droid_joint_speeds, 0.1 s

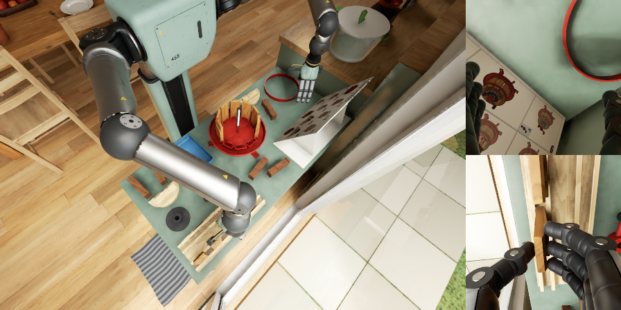R joints 101 24 -127 61 -68 26 -52, 647 -279 120, -6 0 -100, -100 1 6, 9, tips 0 -17 145, 23 10 147, 0 10 147, -23 10 147. L joints 120 73 -132 115 -74 1 81, 425 422 135, 0 1 -100, -67 74 0, 126, tips 0 76 145, 23 -74 147, 0 -74 147, -23 -74 147. Torso joints 714. Base. Camera 722 -365 912, -31 33 -89, 70 71 2

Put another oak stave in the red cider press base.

[0.00, 0.00, 0.00, 0.00, 0.00, 0.00, 0.00, 1.00, 0.000, 0.015, -0.011, 0.000, -0.015, -0.011, 0.000, -0.016, -0.012, 0.000, -0.015, -0.011, 0.00, 0.00, 0.00, 0.00, 0.00, 0.00, 0.00, 0.00, 0.000, 0.000, 0.000, 0.000, 0.000, 0.000, 0.000, 0.000, 0.000, 0.000, 0.000, 0.000, 0.000, 0.000, 0.000, 0.00]
